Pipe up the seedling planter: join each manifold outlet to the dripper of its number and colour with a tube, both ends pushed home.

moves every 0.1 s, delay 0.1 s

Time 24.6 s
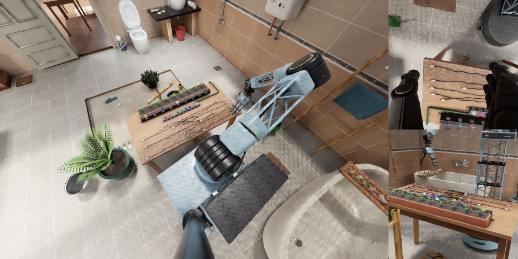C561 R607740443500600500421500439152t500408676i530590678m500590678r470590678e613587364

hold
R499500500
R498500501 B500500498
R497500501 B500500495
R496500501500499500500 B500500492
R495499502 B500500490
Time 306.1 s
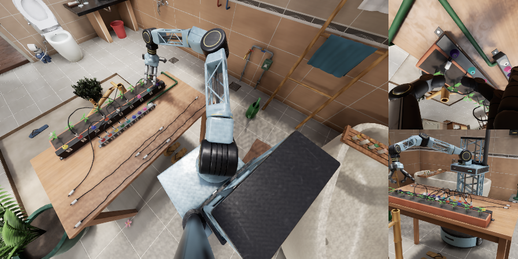C561 R416672470475596491504492400032t500472658i530625657m500526660r470624657e524586407

hold
hold
R498507501500506499500t500502500m500499500
R497513502499512497500t500504500m500496500
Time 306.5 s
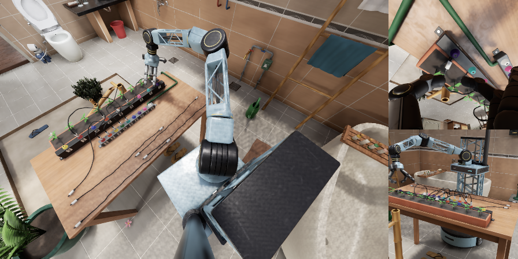C561 R415672470474596492504492400032t500472658i530625657m500526660r470624657e524586407

R495517504499515496500t500504499i500499501m500496498
R495516504499515496500t500509496i500496504m500486494r500495504
R496516504500515496500t500501500i500500499m500498500r500501500
R495515504500514497500t500503499i500499500m500494498r500499501
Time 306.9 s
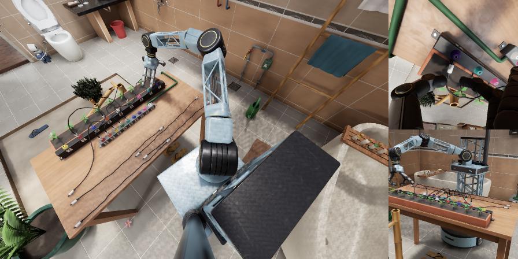C561 R414678471478597495484491402022t500476657i530624658m500521658r470623658e519585407

R496516502500509498500t500508497i500497502m500487495r500494505e491506502
R497516500500504499500t500499501i500503497m500503502r500502499e495509503
R497514500t500497502i500503497m500507504
R497512500i500505496
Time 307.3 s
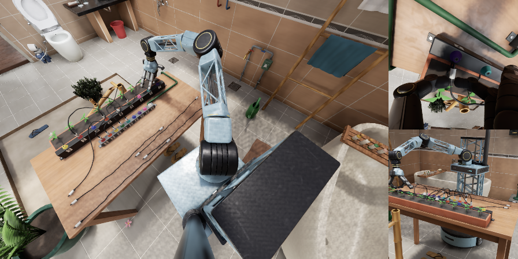C561 R412685472481598497471491405006t500481655i530616664m500511655r470620661e515587407

R498510500
R499508500
Ri500505496
Ri500505496
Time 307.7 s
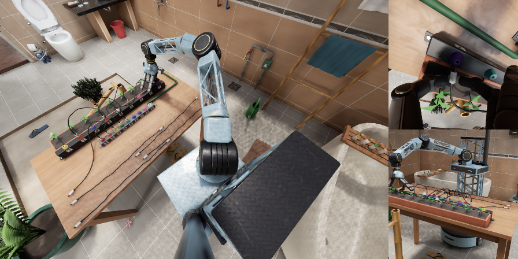C561 R411690472480598497471492405022t500476658i530620661m500521660r470624657e514590408

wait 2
Rt500502500m500498500
Rt500505500m500495500
Rt500505500
Rt500504500m500495500
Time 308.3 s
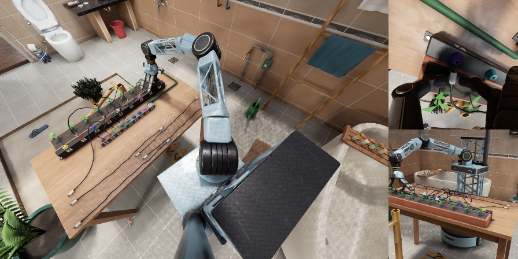C561 R411690472480598498471492405019t500477658i530623659m500520660r470624657e514590408

Rt500498500m500495500
Rm500495500
Rt500497500m500495500
Rm500495500
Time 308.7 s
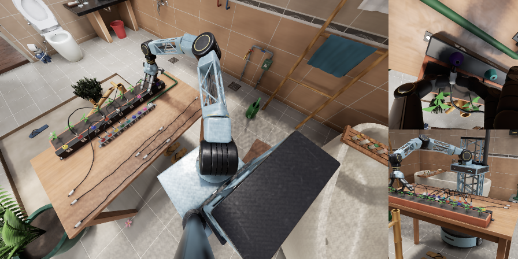C561 R411690472480598498471492405012t500479658i530623659m500514660r470624657e514590408

Rt500503499m500496498
Rt500511495i500499501m500485490r500496503
Rt500519490i500496504m500474480r500493506
Rt500523485i500492506m500466471r500493506
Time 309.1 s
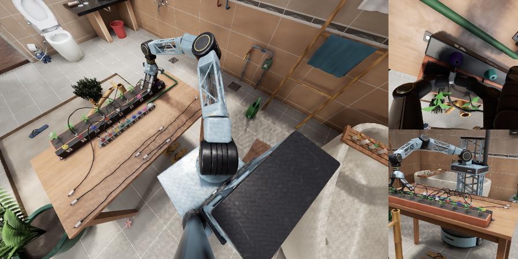C561 R411690472480598497471492405009t500480657i530623659m500512660r470624658e514590408

Rt500521486i500491507r500492506
R501499501t500523485i500492506m500464471r500492506
R501496501i500492505r500492506
R501491500i500492505r500492505
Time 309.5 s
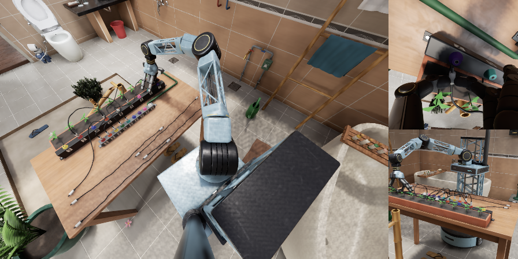C561 R411690472481598498471492405005t500483657i530614666m500511659r470614665e514590408

R502487499t500521485i500492505m500466472r500492505
R502484497t500518488i500492505m500470477r500492505
R503485497t500515490i500492505m500474481r500492505
R502490498t500512493i500491504m500479486r500491505
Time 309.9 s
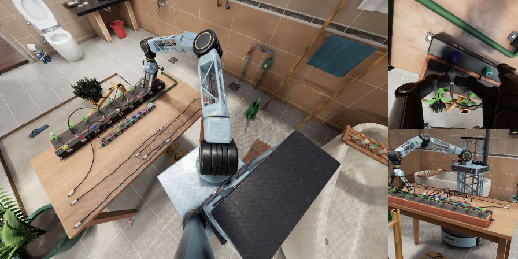C561 R412685472480598498470492405005t500482657i530604672m500511660r470605672e515586407

Rt500510494i500495503m500482489r500495503
Ri500497501r500498501
Ri500498500
R499498499501500500500i500500499r500502499
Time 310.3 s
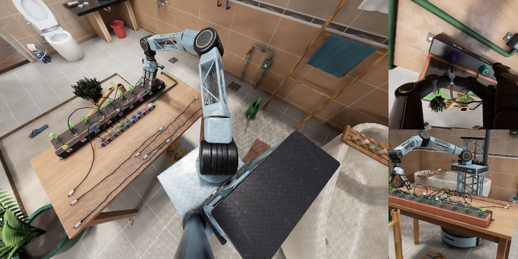C561 R413682471480598498471492405005t500482658i530597676m500510660r470598676e516585406

R499491498507499500500i500499500
R499482497514497500500e510469489
R500476495521496502500t500512493m500480487r500502499e515455482
R500476494525496504500i500499501e517447476
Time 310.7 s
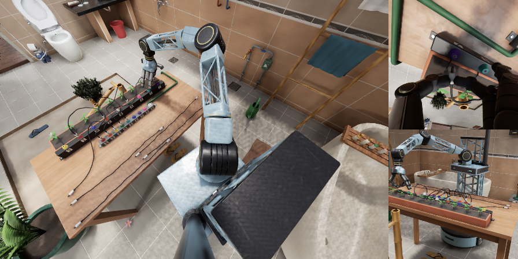C561 R412679471480598507472501404005t500482658i530595676m500510660r470599675e518578404

R500476492525495509500t500513492i500499500m500479486e519447473
R500476491523493513500t500515490m500475482r500501499e520451471
R501481491518493515500t500518488m500472479r500501499e519462475
R500487492510494513500t500520487i500501500m500469476e517478484
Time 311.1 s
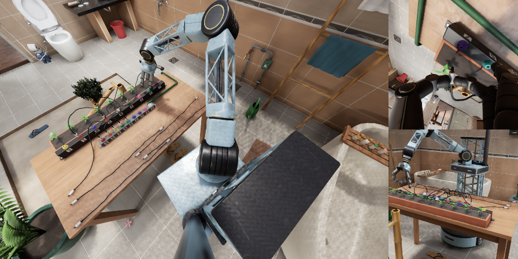C561 R412669469468587538477532408005t500482658i530593677m500510660r470601674e525557394

R499492493505495511500t500522484m500466472r500499500
R500493496503495511500t500523484m500465471r500498501e509489492
R499493494503495511500t500520486i500498501m500468475r500496502e510492494
R499494493503495511500t500517488i500495502m500472479r500494503e522505501
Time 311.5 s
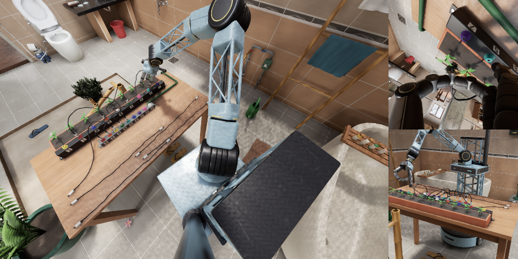C561 R411664466451576544478538410005t500482658i530595676m500510660r470600674e530549388

R499498491501494512500t500514491i500494502m500477484r500494503
R499500490498493515500i500497501r500496501
R498502489497492516500t500517489i500501499m500474481r500499500
R497505488495490519500t500519487i500503499m500471477
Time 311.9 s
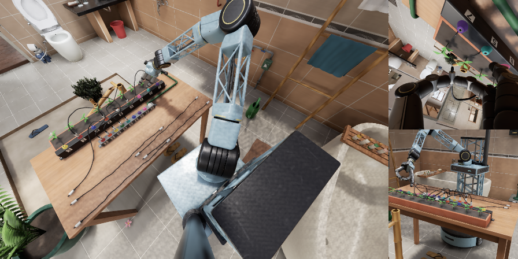C561 R410662462436565540478535409005t500482658i530590678m500510660r470594677e542556391

R496510486493487522500t500521485i500504499m500468474
R496514487491485522500t500523483i500503499m500465470e517537513
R497516490490484519500e496521511
R497515492491484516500
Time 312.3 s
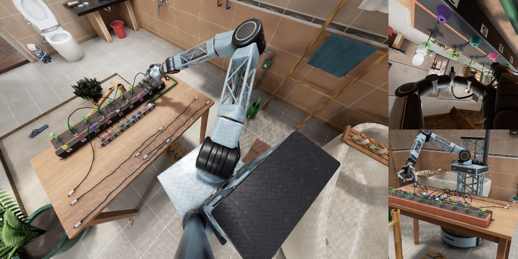C561 R408666456415547522486521403005t500482658i530594677m500510660r470594677e556574397

R497516492491483513500
R497518493491480511500
R495518493491479509500
R496518494493481506500
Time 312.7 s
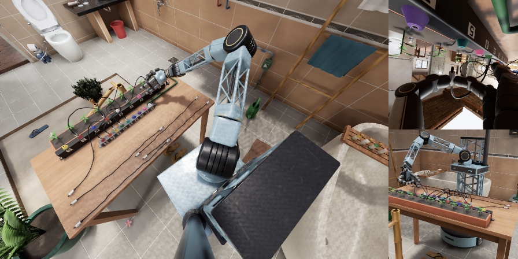C561 R407672452405530494508507401005t500482658i530594677m500510660r470594677e548582402

R497515494495486503500e477525512
R498508496498492502500
Rt500522484m500466472
R500500500500500500500t500519487i500496501m500470478r500496501
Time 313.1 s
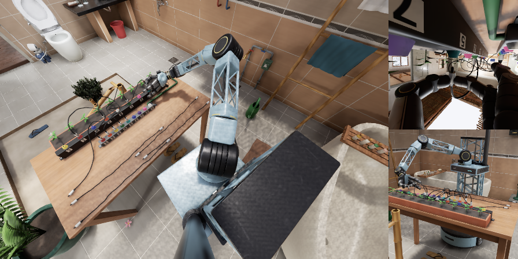C561 R406677449407523472528500404005t500482658i530594677m500510660r470594677e539591407

Rt500516489i500493503m500475482r500493503
R499500500t500513491i500493503m500479486
R497503500t500511493i500498501m500482489r500498501
R495506499501500500500i500503499r500502499
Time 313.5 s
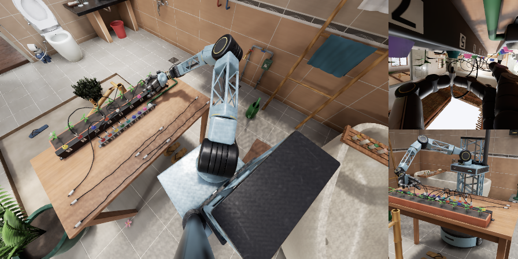C561 R405677449407523472529500404005t500482658i530588679m500510660r470589679e539591407

R495508498i500505498r500504498
R498507499
R500506500i500503498r500504498
R500505500
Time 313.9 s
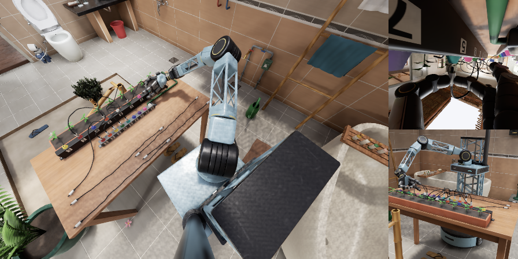C561 R404680449407523472529501404005t500482658i530591678m500510660r470591678e538593408

R500504499
R500504500
R500503500
R500503500t500512492i500501500m500481487
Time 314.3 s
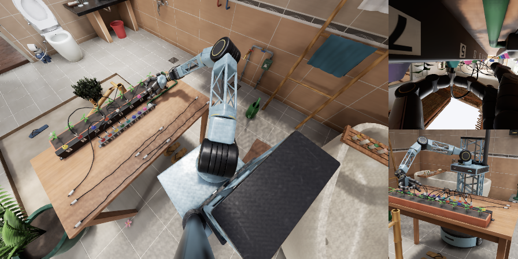C561 R404682449407523472529501404005t500482658i530593676m500510660r470594676e537594408

Rt500515490m500477484
Rt500517489i500501500m500474481r500501500
R499502500t500519487m500471478
Rt500521485m500468475
Rt500523483m500465471
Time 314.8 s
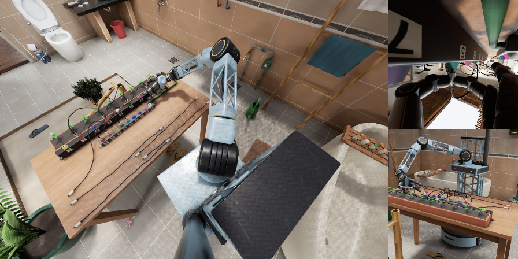C561 R404682449407524472529501404005t500482658i530594676m500510660r470595676e537595408

R500504500
R501505500
R501506500
R502505501
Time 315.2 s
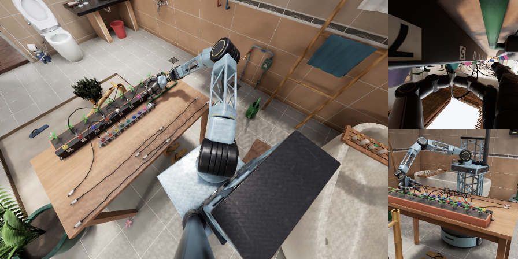C561 R404683449407524472529501404005t500483658i530595676m500510660r470595676e537595409

R503506501
R504506502
hold
R502505501
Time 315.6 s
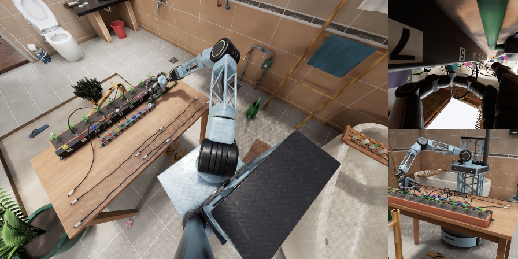C561 R405684449407523472529501404005t500483658i530595676m500510661r470595676e537595409

hold
hold
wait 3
R501502500t500515490m500477484
R499501500t500503499m500495498
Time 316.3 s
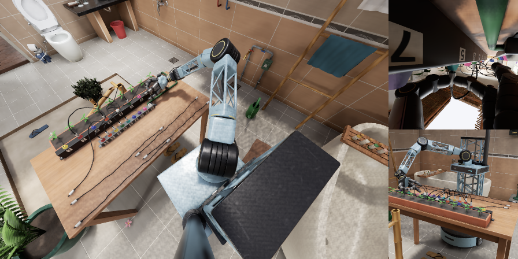C561 R405684449407523472529501404005t500483658i530595676m500510661r470595676e537596409

R499500500500500500500t500499500m500500501
R499499500m500501500
R498496500t500499500
R498492500t500499500m500501500
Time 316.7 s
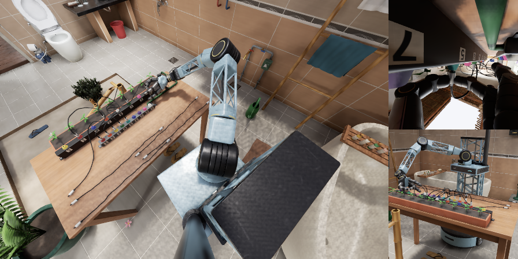C561 R405683449407523472529501404007t500481658i530595676m500511661r470595676e537595409

R498490500499500500500t500495500m500504500e501496499
R498492500t500492500i500514493m500510499r500513493
R499496501t500492500i500517491m500511498r500519489
Rt500497500i500517490m500506499r500523485
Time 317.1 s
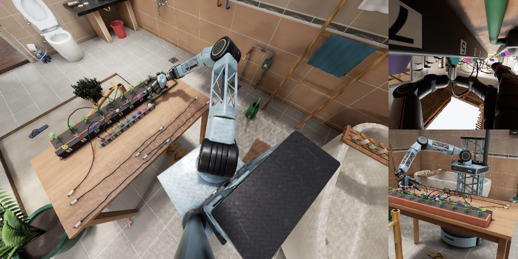C561 R404680449407523472529500404015t500478658i530597675m500516661r470597675e538594408

R500500500t500501500i500516489r500517488
Rt500503500i500514489r500511491
Rt500505500i500511491m500499500r500508494
R499500500t500506500m500495500
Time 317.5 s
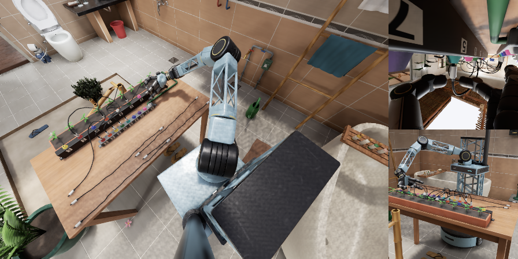C561 R404680449407523472529500404023t500475658i530618662m500522660r470620660e537593408

R499501499
R499501499m500495500
Rt500503500m500495500
Rt500503500m500495500
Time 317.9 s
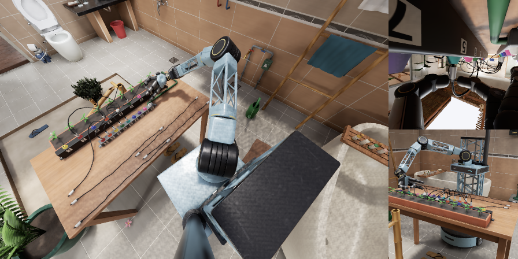C561 R404680449407523472529500404014t500481658i530624657m500517660r470625656e537594408

Rt500503500m500495500
Rt500504500m500495500
Rt500500499m500499500
R502500501t500506496i500497503m500489493r500497502
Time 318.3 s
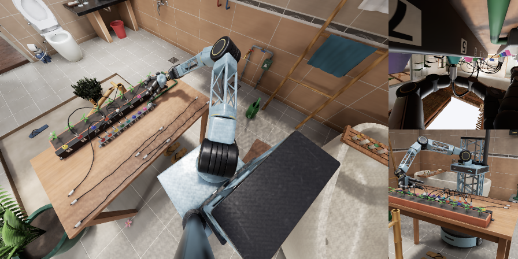C561 R404680449407523472529500404006t500483658i530624657m500513660r470625657e537594408

R504501501t500512492i500494505m500480486r500494505
R504503501t500517489i500493506m500474481r500491508
R502506501t500518489i500492506m500472480r500492506
R501509501t500520487i500492506m500470477r500494505
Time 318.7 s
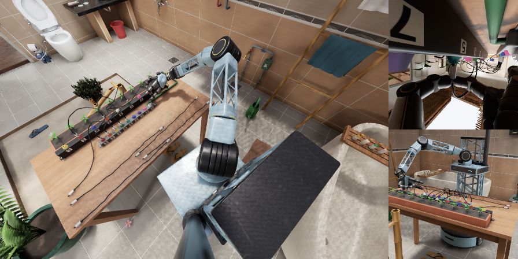C561 R405680449407523472529500404002t500485656i530619661m500510658r470617664e538594408

R501512500t500522486i500492506m500467474r500495504
R501514500i500492505m500466473r500493504
R501517500i500492505r500495503
R501517500t500522485i500492505r500498501
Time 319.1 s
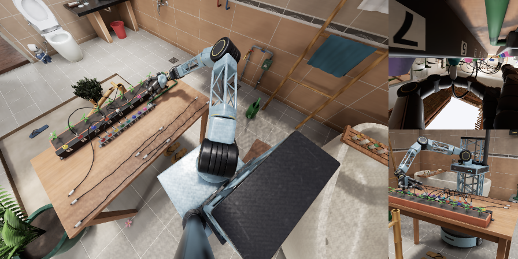C561 R404681450407523472529501404000t500486656i530610668m500510659r470610669e537595409

R502517500i500492505m500465472
R502513500i500492504
R502508500
R502507500i500495502
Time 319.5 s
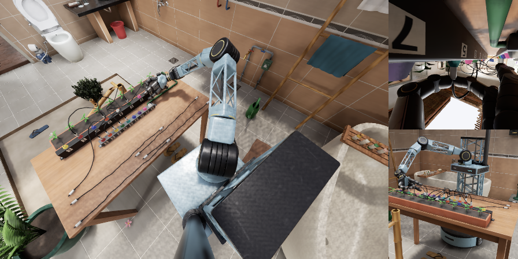C561 R404682450407523472529501404000t500486656i530601674m500510659r470602674e536595409

Ri500496502
hold
hold
R501503500e504505501
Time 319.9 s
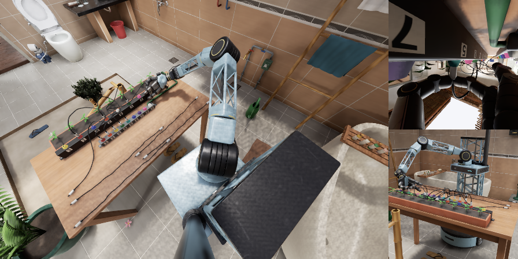C561 R404681450407523472529501404000t500486656i530595676m500510659r470603674e536594409

R499500500
R499498500
R499497500
Rt500520487i500498501m500468476r500504497
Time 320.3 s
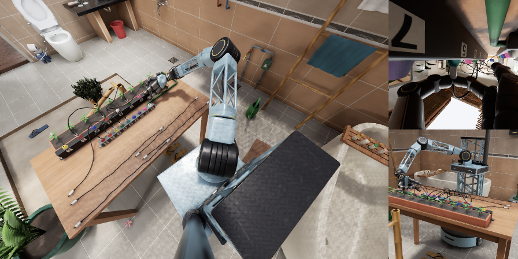C561 R404682449407523472529500404000t500487656i530594677m500510659r470603674e537594408

R500497500t500517490i500494502m500472481r500501499
Rt500514492i500493503m500477485r500501500
Rt500512494i500495502m500480488r500503498
Rt500513493i500499500m500479487r500506497
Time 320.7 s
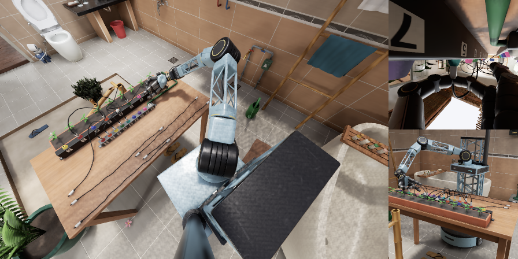C561 R404681449407523472529500404000t500486657i530590678m500510659r470600675e538595408

Rt500505497i500510495m500489492r500509494
R500499499t500490500i500525487m500509498r500510493
R500498499t500478500i500532481m500523500r500515488
R500498500t500476501i500525484m500526501
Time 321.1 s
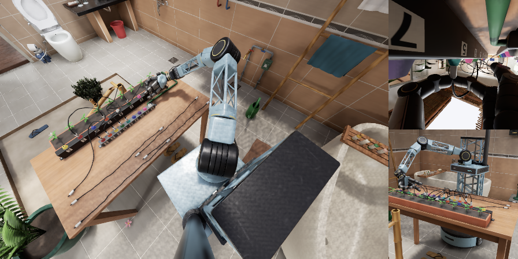C561 R404681449407523472529500404003t500485657i530598675m500511659r470607671e538595408

R501498501t500482501i500516488m500519502r500513490
R505495501t500492500i500507494m500508500
R516487504501501499500t500498500r500506495
R528480507503502497500r500505496e521477490
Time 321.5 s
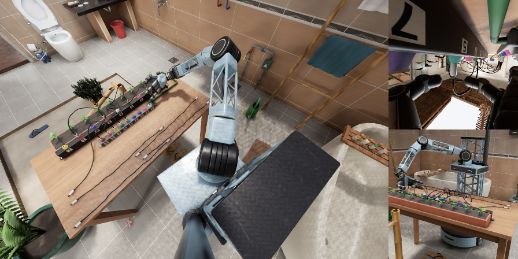C561 R405680449407523472529500404048t500463658i530624658m500535660r470617663e538593408

R536471508504503494500r500505496e527463483
R539465505505502491500e521450478
R524466489505498489500r500504496e503441475
R500475466503494487500e483442476
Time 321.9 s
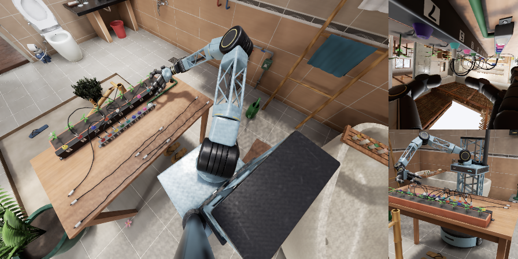C561 R418669452408531477525503403048t500463658i530624657m500535660r470622659e547578401

R479486447501491485500r500502498e467448479
R472492438500490485500e460454480
R471496437499489486500e457460480
R470499437499490486500e455465480
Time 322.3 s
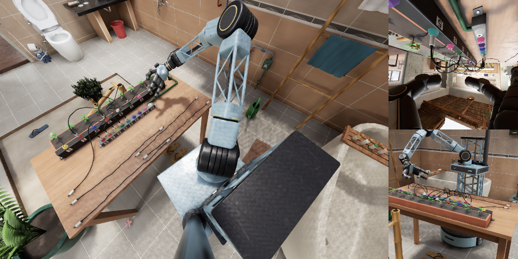C561 R414661434418549470535500406048t500463658i530624657m500535660r470625657e537557392

R470499437500490486500e454467479
R470498437501490487500e454470477
R471499438501490488500e455473476
R471500437501490489500e455477475
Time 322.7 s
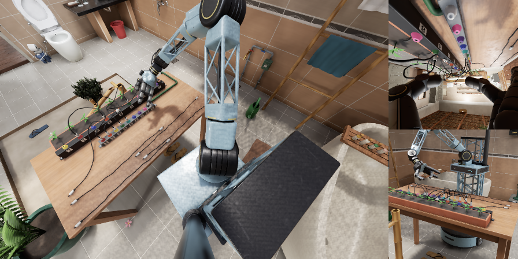C561 R403661408434563459547492412048t500463658i530624657m500535660r470625657e519543384

R471499437502491489500e457478474
R471499437502491490500e458481474
R471499437502491491500e459484473
R471499437503491491500e459486473
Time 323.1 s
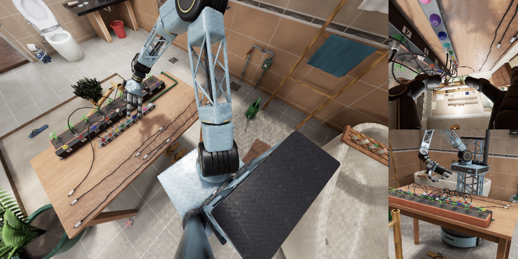C561 R391661381450573453556486418048t500463658i530624657m500535660r470625657e502534373

R471499437504491492500e461488472
R471499437504491493500e461490472
R471499437504491494500e462493471
R471499437504491495500e463494471
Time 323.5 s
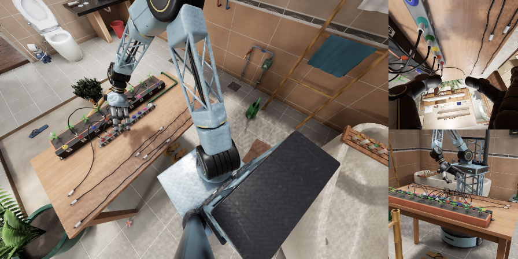C561 R379661355465580451565483426048t500463658i530624657m500535660r470625657e485529362

R472499436504491496500e464496470
R472499437505491496500e465497469
R474499441505491497500
R476499447505493498500
